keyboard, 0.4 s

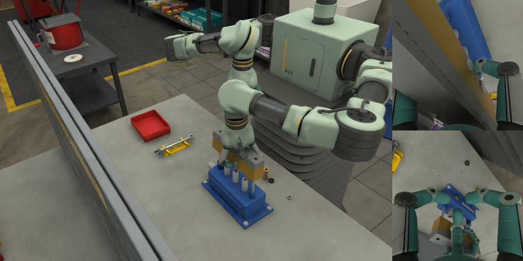R 108 559 840, 0 100 0, 75 0 -66, 27, tips 0 -21 133, 19 11 133, -18 11 132. L 82 634 668, 6 100 4, -83 8 -55, 26, tips 0 19 132, 19 -11 133, -19 -11 132. Base. Camera 777, -4 60 80, 100 7 0

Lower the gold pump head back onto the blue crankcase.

R> x1 L> a1 f5 k2 j3 x17 thumb 0 2 2
